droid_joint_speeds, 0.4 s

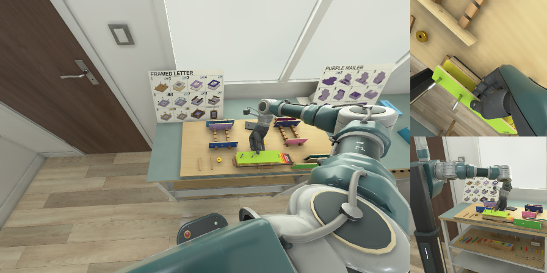R joints 65 67 -97 75 109 -87 15, 339 -367 859, -89 31 -33, 36 8 -93, 0, tips 15 39 125, 22 55 126, 4 53 125, -12 50 122, -27 51 109. Torso joints 756. Base. Head -18 56. Camera 120 -28 1465, 53 -17 -83, -31 -95 0

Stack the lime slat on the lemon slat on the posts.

[0.00, 0.00, 0.00, 0.00, 0.00, 0.00, -0.01, 0.93, 0.000, -0.012, 0.002, 0.000, 0.010, 0.002, 0.000, 0.011, 0.000, 0.000, 0.011, 0.000, -0.001, 0.008, 0.000, 0.000, 0.000, 0.000, 0.000, 0.00, 0.00]
